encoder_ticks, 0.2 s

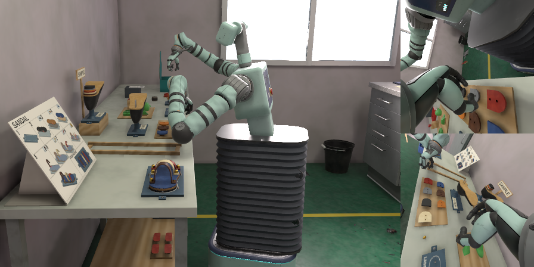R joints 77 74 -26 89 149 -112 15, 525 -277 277, -9 5 -99, 46 89 0, 12, tips 15 22 90, 15 57 92, 5 37 62. L joints 47 46 -19 136 122 -106 -11, 364 89 109, 30 -15 -94, 46 89 0, 11, tips 15 -23 90, 14 -56 92, 5 -37 62. Torso joints 166. Base. Camera -142 1936 548, 21 -94 -27, -97 -23 1
2925,2894,1753,3058,3738,770,2216,12,15,22,90,15,57,92,5,37,62,2585,2568,1827,3601,3432,841,1922,11,15,-23,90,14,-56,92,5,-37,62,166,0,0,2048

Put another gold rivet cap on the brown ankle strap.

2930,2890,1750,3058,3735,769,2221,12,15,22,90,15,57,91,5,37,62,2579,2569,1833,3600,3435,842,1916,11,15,-22,91,14,-56,91,5,-37,62,166,-9,-34,1993
